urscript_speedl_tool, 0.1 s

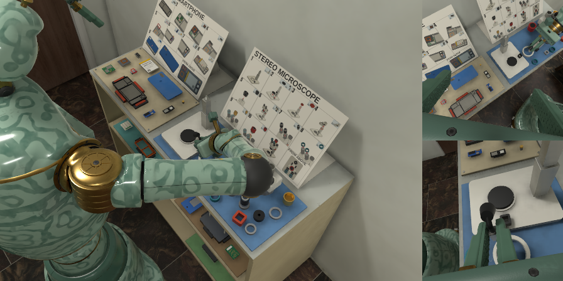R -36 1027 778, -46 68 57, 78 1 62, 11. L -304 642 965, 61 80 4, -12 14 -98, 110. Base. Camera 1139, 0 80 61, 100 0 0

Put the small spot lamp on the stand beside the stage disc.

speedl(in_tool([0.027, 0.063, 0.139, 0.00, 0.00, 0.00]), a=5) # right
rq_move(255) # right
speedl(in_tool([0.000, 0.000, 0.000, 0.00, 0.00, 0.00]), a=5) # left
rq_move(0) # left
set_base([0.000, 0.000, 0.00])
